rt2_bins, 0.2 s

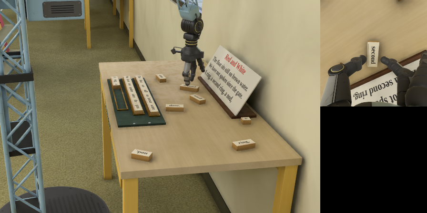R 744 156 59, 2 3 -100, 68 73 4, 39, tips 0 -32 175, 30 125 157, 0 30 178, -30 125 157. Base. Camera -131 -1734 754, 33 87 -38, 94 -35 2

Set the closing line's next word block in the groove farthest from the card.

0 128 128 119 128 128 129 177 128 126 128 128 128 128 128 130 128 128 128 128 128 128 128
